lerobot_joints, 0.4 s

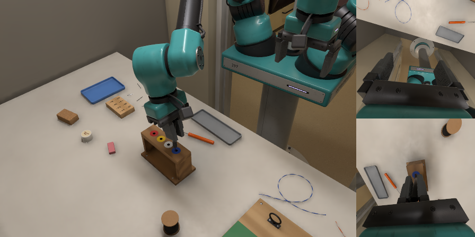R joints -24 58 65 -6 57 -58, 747 43 160, 4 26 -96, 100 -9 1, 11. L joints -16 14 109 -21 64 27, 518 240 326, 0 0 -100, 0 -100 0, 94. Camera 1120 442 690, -52 -54 -66, -67 74 -7
{"right_j1.pos": -23.5, "right_j2.pos": 57.8, "right_j3.pos": 65.1, "right_j4.pos": -6.3, "right_j5.pos": 57.4, "right_j6.pos": -58.3, "right_grip.pos": 12, "left_j1.pos": -16.2, "left_j2.pos": 14.0, "left_j3.pos": 109.2, "left_j4.pos": -21.5, "left_j5.pos": 64.2, "left_j6.pos": 26.9, "left_grip.pos": 100}

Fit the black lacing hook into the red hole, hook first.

{"right_j1.pos": -23.7, "right_j2.pos": 57.2, "right_j3.pos": 64.5, "right_j4.pos": -6.2, "right_j5.pos": 58.5, "right_j6.pos": -58.2, "right_grip.pos": 8, "left_j1.pos": -16.2, "left_j2.pos": 14.0, "left_j3.pos": 109.2, "left_j4.pos": -21.5, "left_j5.pos": 64.2, "left_j6.pos": 26.9, "left_grip.pos": 100}
